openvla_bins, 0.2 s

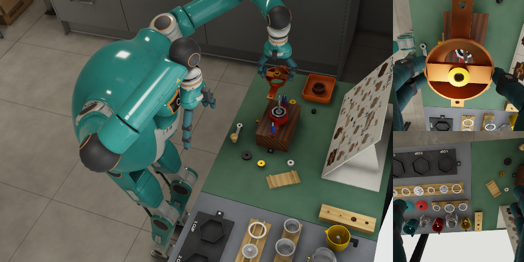R 5 -22 1191, 13 65 75, 40 -73 56, 126, tips 0 -75 146, 12 74 147, -12 74 147. L 275 -193 1552, 11 64 76, 92 23 -33, 74, tips 0 48 145, 12 -43 147, -12 -43 147. Base. Camera 1352, -12 -65 -75

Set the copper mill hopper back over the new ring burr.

128 128 128 128 128 128 255 128 128 128 128 128 128 128 128 128 134 147 132 128 128 128 121 128 128 128 128 128 128 128 128 128 128 128 128
